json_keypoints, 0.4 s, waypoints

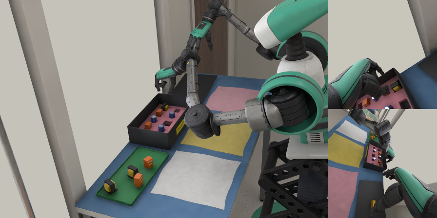R 517 -296 222, 0 0 -100, 41 91 0, 96, tips 15 -12 123, 21 106 124, 4 106 125, -13 107 122, -28 104 102. L 623 -70 122, 18 0 -98, -98 1 -18, 21, tips 15 -22 124, 15 -72 125, 6 -43 74, -10 -40 66, -22 -39 60. Base. Camera -8 1250 849, 38 -78 -49, -92 -39 -8
{"right": {"points": [517.2, -296.4, 341.9, 493.6, -349.3, 221.9, 541.2, -243.5, 222.0], "thumb": [14.9, -12.0, 123.1], "index": [21.1, 105.6, 124.2], "middle": [4.0, 106.3, 125.3], "ring": [-12.5, 106.7, 121.6], "little": [-28.1, 104.4, 102.2]}, "left": {"points": [601.9, -70.1, 239.7, 603.3, -70.3, 118.0, 643.5, -70.5, 125.3], "thumb": [14.7, -21.8, 124.2], "index": [15.3, -72.1, 125.3], "middle": [6.2, -43.2, 74.3], "ring": [-9.8, -39.9, 65.7], "little": [-21.6, -39.3, 59.6]}, "base": [0.0, 0.0, 0.000]}

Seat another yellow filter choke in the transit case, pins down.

{"right": {"points": [517.2, -296.3, 342.0, 493.6, -349.2, 222.0, 541.3, -243.4, 222.1]}, "left": {"points": [600.1, -62.1, 239.5, 599.8, -61.2, 117.4, 644.3, -63.1, 125.6], "thumb": [15.7, -18.8, 124.2], "index": [15.3, -75.1, 125.3], "middle": [6.1, -43.3, 74.6], "ring": [-9.9, -39.8, 65.7], "little": [-20.7, -38.7, 59.7]}, "base": [0.2, 0.2, 0.000]}
